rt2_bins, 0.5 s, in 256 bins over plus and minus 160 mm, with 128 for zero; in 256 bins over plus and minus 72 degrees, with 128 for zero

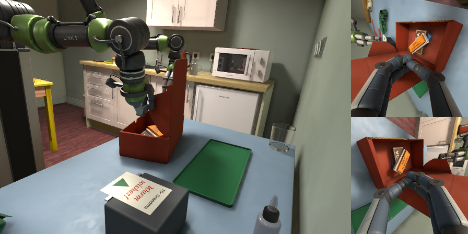R 603 -126 185, 0 79 -62, 1 62 79, 0, tips 0 -1 143, 12 3 145, -12 1 145. L 605 119 186, 0 -79 -62, 0 62 -79, 0, tips 0 2 144, 12 -3 146, -12 -2 146. Base. Camera 807 -713 358, -18 93 -31, 97 21 7

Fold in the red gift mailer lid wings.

0 140 75 159 115 123 137 240 128 118 130 128 137 130 128 137 130 136 186 138 131 130 129 165 128 155 130 128 103 130 128 101 129 128 128 128
